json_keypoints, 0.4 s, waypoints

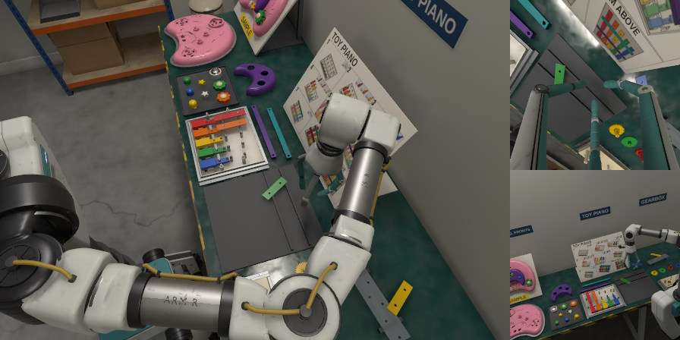R 596 -136 65, -10 7 -99, 10 -99 -9, 41, tips 0 -27 200, 23 14 199, -23 13 200. Base. Camera 304 -490 812, 22 54 -82, 90 -44 -5
{"arm": {"points": [608.0, -145.2, 183.8, 592.5, -106.2, 67.4, 598.7, -166.3, 62.2], "thumb": [0.0, -26.9, 199.6], "index": [22.9, 13.6, 199.2], "middle": [-23.1, 13.2, 199.5]}, "base": [0.0, 0.0, 0.000]}

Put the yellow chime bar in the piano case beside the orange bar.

{"arm": {"points": [649.4, -309.1, 179.4, 623.4, -272.4, 64.1, 637.4, -331.0, 58.2], "index": [22.9, 13.7, 199.2], "middle": [-22.7, 13.7, 199.5]}, "base": [0.0, -0.1, 0.000]}
